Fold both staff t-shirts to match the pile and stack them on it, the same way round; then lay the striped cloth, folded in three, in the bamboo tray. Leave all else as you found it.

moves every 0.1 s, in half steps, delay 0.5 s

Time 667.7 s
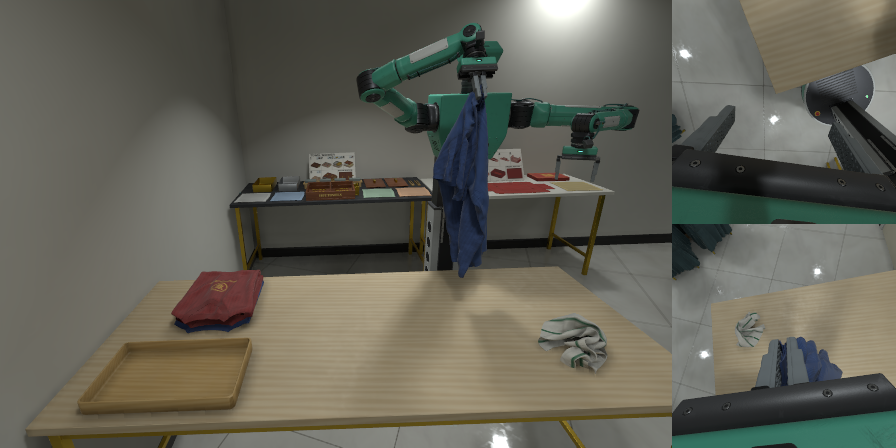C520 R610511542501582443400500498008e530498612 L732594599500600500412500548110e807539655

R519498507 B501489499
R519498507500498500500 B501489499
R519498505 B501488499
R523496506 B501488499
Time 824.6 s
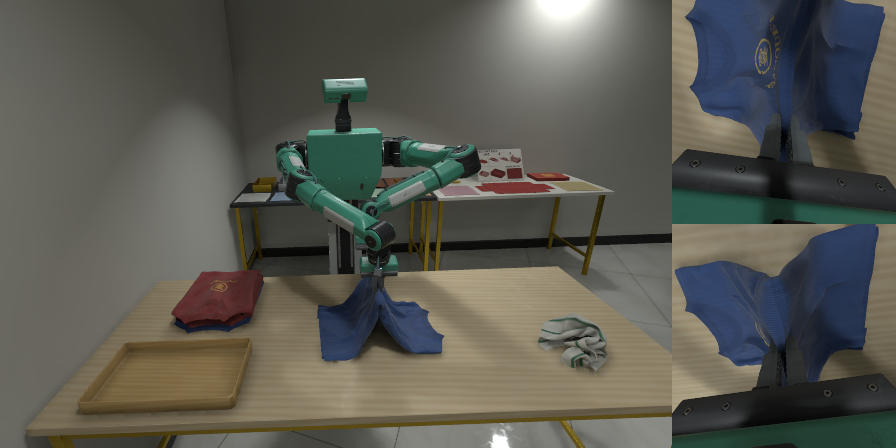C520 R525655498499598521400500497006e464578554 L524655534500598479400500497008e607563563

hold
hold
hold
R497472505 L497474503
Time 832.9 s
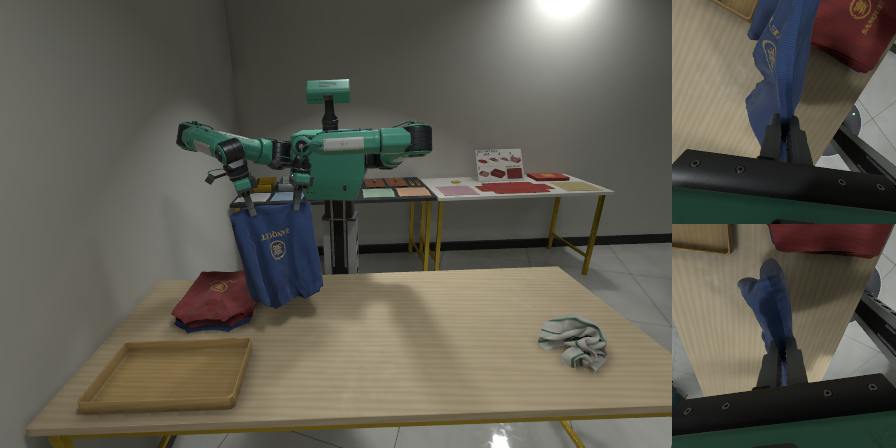C520 R425597532520598507469500595006e358538603 L459598543481598494469500595008e563541549

B498490473
hold
hold
hold
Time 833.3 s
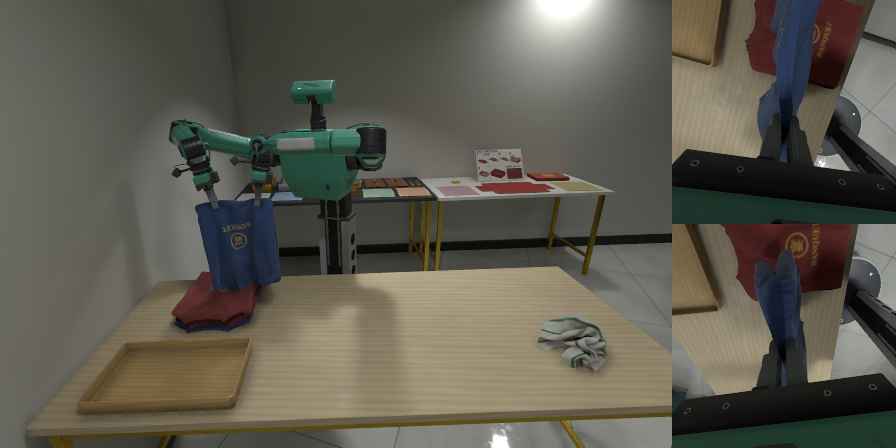C520 R384597557521598502491500600006e336538637 L419598560480598498491500600008e525541542

hold
hold
hold
hold
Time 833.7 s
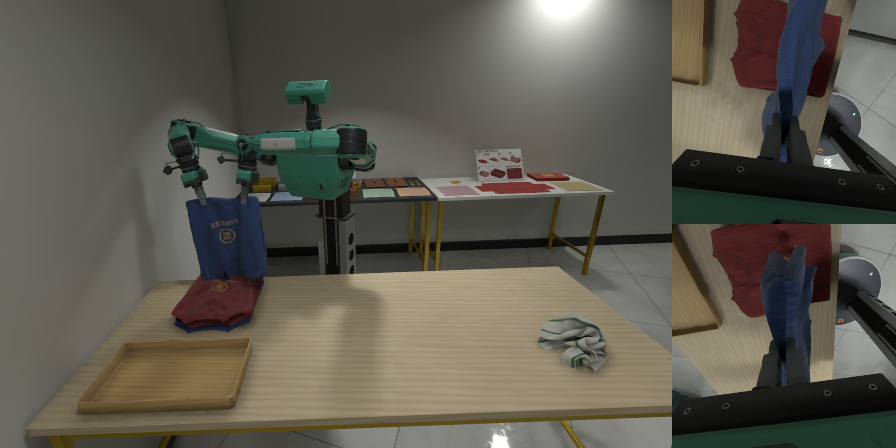C520 R374597565521598500498500600006e329538652 L409598566480598499498500600008e510541542

hold
hold
hold
hold
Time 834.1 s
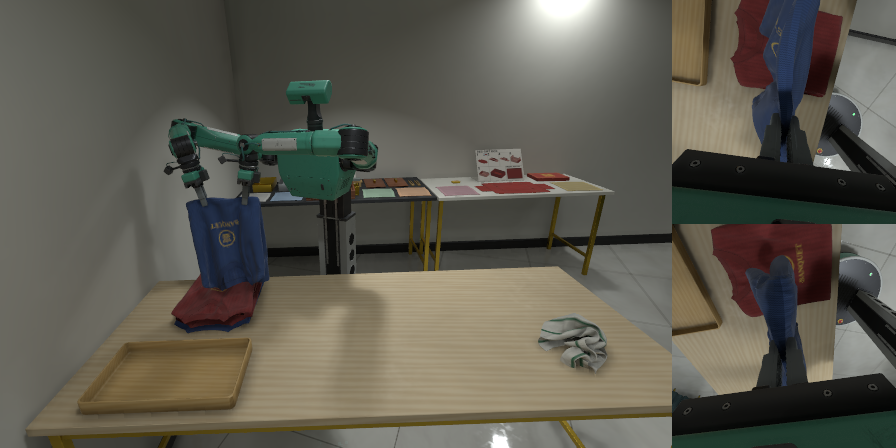C520 R374597565521598501498500600006e329538652 L410598566480598500498500600008e510541542

hold
hold
hold
hold
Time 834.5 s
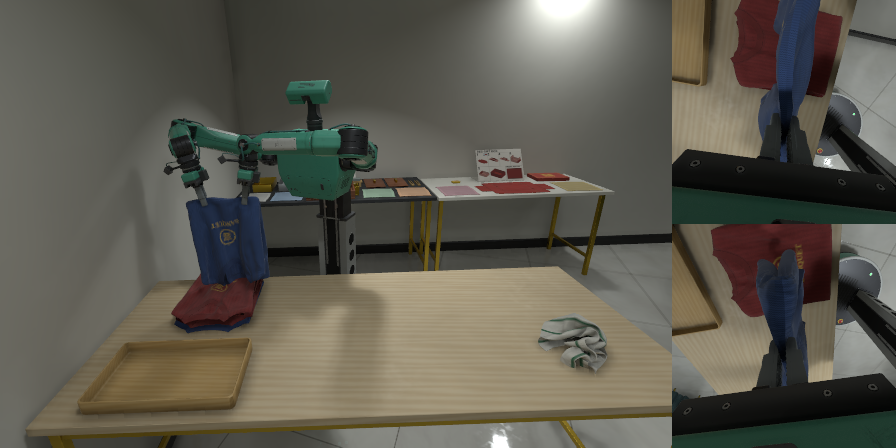C520 R374597565521598501498500600006e329538652 L410598566480598500498500600008e510541542

hold
hold
hold
hold
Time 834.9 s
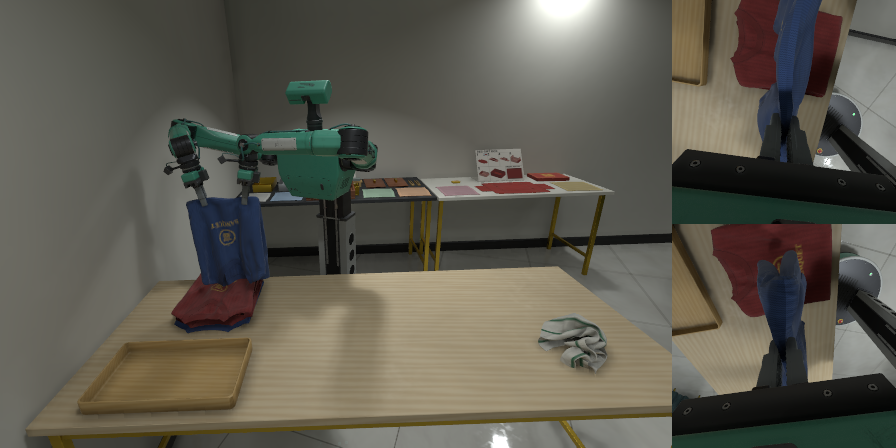C520 R374597565521598501498500600006e329538652 L410598566480598499498500600008e510541542

hold
hold
hold
hold
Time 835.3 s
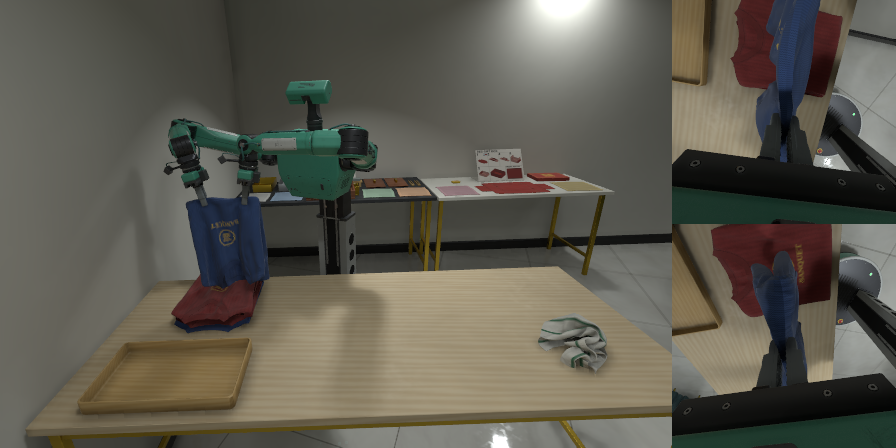C520 R374597565521598501498500600006e329538652 L410598566480598500498500600008e510541542

hold
hold
hold
hold
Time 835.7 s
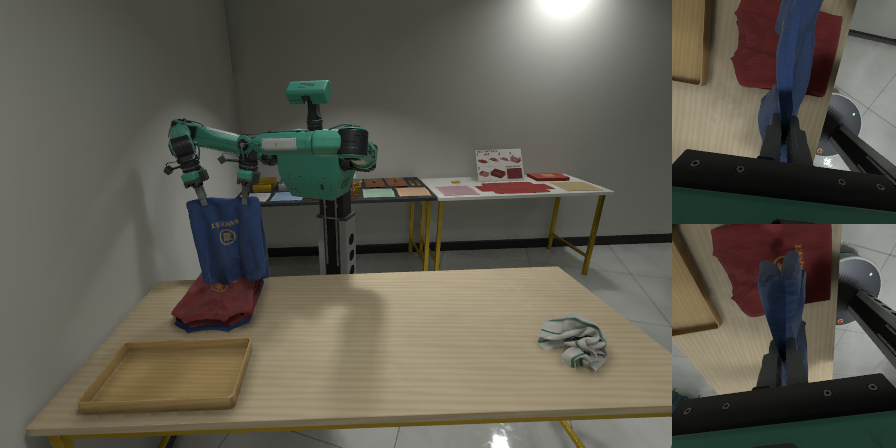C520 R374597565521598501498500600006e329538652 L410598566480598500498500600008e510541542

hold
hold
hold
hold
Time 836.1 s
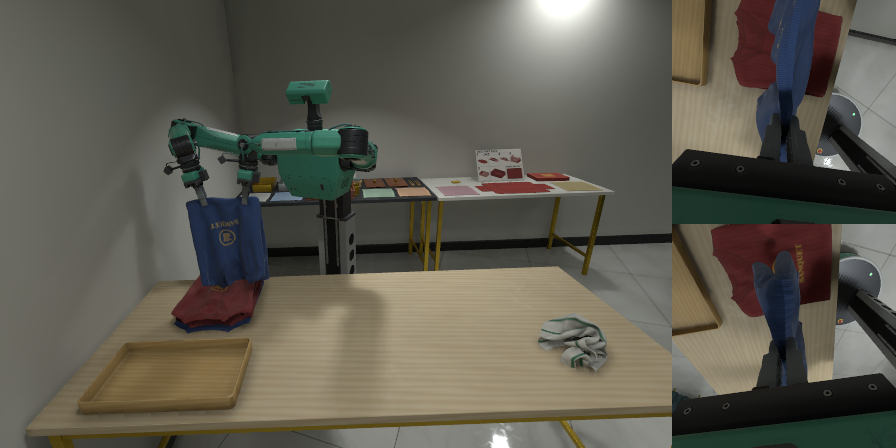C520 R374597565521598501498500600006e329538652 L410598566480598500498500600008e510541542

hold
hold
hold
hold
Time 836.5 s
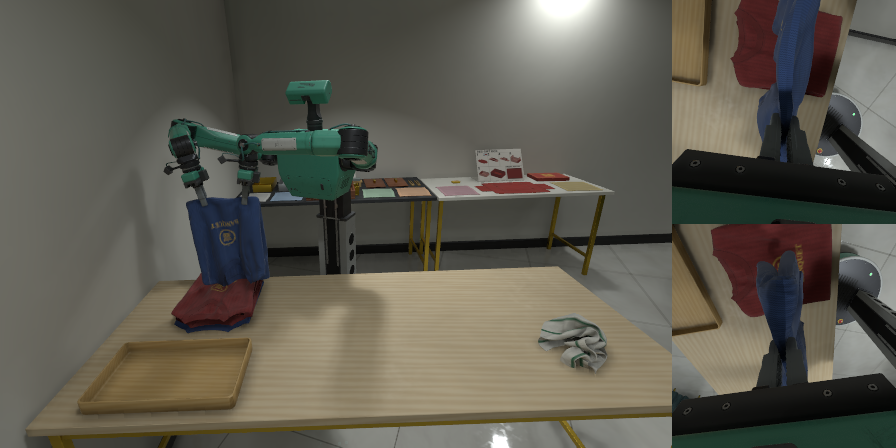C520 R374597565521598501498500600006e329538652 L410598566480598500498500600008e510541542

hold
hold
R495496480496500501500 L495496480496500501500
R486496459492500500500 L487496457492500500500
